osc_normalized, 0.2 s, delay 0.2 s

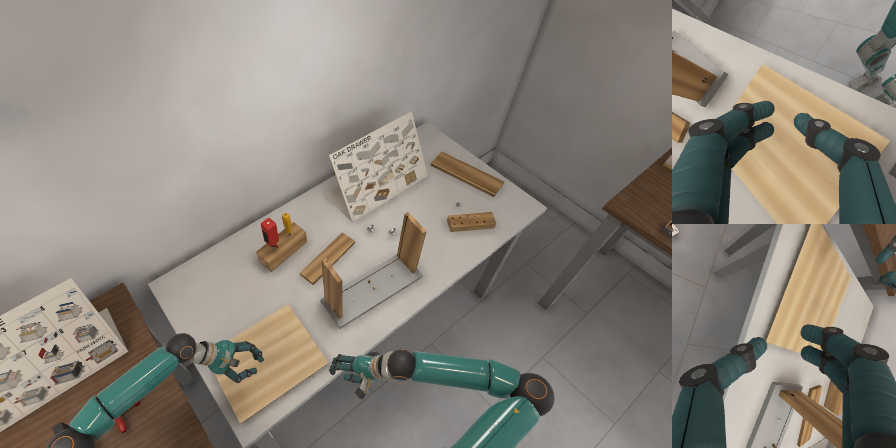R 399 -102 169, 24 61 -76, 40 65 65, 32, tips 0 -25 146, 12 24 147, -12 24 147. L 454 144 178, -1 -66 -75, -83 43 -37, 18, tips 0 18 146, 12 -17 147, -12 -17 146. Base. Camera 8 -53 1403, 60 -7 -80, -13 -99 -2

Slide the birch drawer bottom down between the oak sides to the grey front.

[-0.023, 0.259, -0.179, 0.150, 0.058, -0.077, 0.49, 0.000, 0.000, 0.000, 0.000, 0.000, 0.000, 0.000, 0.000, 0.000, -0.059, 0.210, -0.170, 0.291, -0.067, -0.206, 0.69, 0.000, 0.000, 0.000, 0.000, 0.000, 0.000, 0.000, 0.000, 0.000, 0.000, 0.000, 0.000]
